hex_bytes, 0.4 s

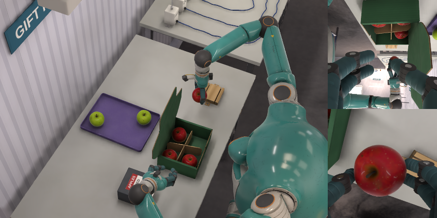R 220 1594 1272, 6 100 2, -10 -2 100, 61, tips 0 -43 145, 12 37 147, -12 34 146. L 65 1538 851, 42 57 71, -86 0 51, 22, tips 0 20 146, 12 -19 146, -12 -19 146. Base. Camera 1763, 3 80 60, 100 -4 0

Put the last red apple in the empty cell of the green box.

88C29D8496FC67C6AAA23800800800800800800800800800800800800800800800D33800800800800800800800800800800800800
